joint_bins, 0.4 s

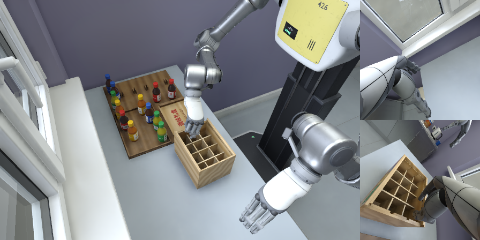R joints 28 26 -50 112 35 -63 -19, 558 -1 165, 30 -1 -96, 18 98 4, 18, tips 15 27 134, 16 75 135, 7 47 80, -11 43 71. L joints 16 37 2 126 28 -103 30, 566 411 332, 0 0 -100, -98 -17 0, 104, tips 9 10 133, 25 -112 135, 7 -113 135, -11 -113 131. Torso joints 841. Base. Camera 867 538 964, -28 -58 -76, -90 43 0

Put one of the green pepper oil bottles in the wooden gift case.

110 140 138 132 77 139 129 45 128 128 128 128 128 128 128 128 128 128 128 128 128 128 128 128 128 128 128 255 128 128 128 128 128 128 128 128 128 128 128 128 128 128 128 128
